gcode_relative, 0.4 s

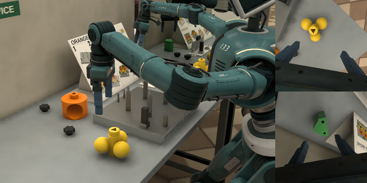R 516 -614 139, 22 11 -97, -42 91 1, 72. L 480 296 209, 0 0 -100, 0 100 0, 110. Base. Camera 248 1187 644, 13 -91 -40, -99 -15 1

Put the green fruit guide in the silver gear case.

T1 G91 G1 X2.6 Y-0.9 Z-22.0 A0.0 B0.1 C-2.2 S71.7
